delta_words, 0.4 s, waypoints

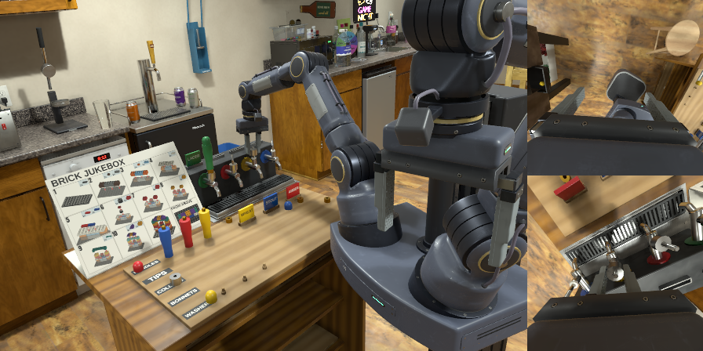R -82 503 1493, -6 100 -2, -93 -6 -37, 28. L 167 245 397, 0 100 0, -73 0 69, 110. Base. Camera 674, -3 38 93, 100 8 0

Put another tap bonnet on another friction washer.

R down 9 near 1 tipaway 0 close 10 L right 0 tipaway 0 B500500500
